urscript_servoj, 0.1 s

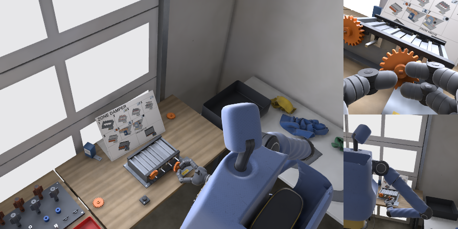R joints -22 55 -51 124 54 -8 100, 482 -290 65, 97 14 -20, 19 -95 26, 6, tips 0 -16 159, 15 15 161, -15 10 160. Torso joints 903. Base. Camera -164 689 1736, 42 -55 -72, -76 -64 5
servoj([-0.3808, 0.9588, -0.8970, 2.1609, 0.9388, -0.1344, 1.7423])
rq_move(244)
set_thumb([0.000, -0.016, 0.159])
set_index([0.015, 0.015, 0.161])
set_middle([-0.015, 0.010, 0.160])
set_torso([0.903])
set_base([0.000, 0.000, 0.0000])

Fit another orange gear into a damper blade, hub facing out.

servoj([-0.3767, 0.8178, -0.9081, 2.1342, 1.0270, -0.0686, 1.7276])
rq_move(249)
set_thumb([0.000, -0.015, 0.158])
set_index([0.015, 0.012, 0.159])
set_middle([-0.015, 0.010, 0.159])
set_torso([0.899])
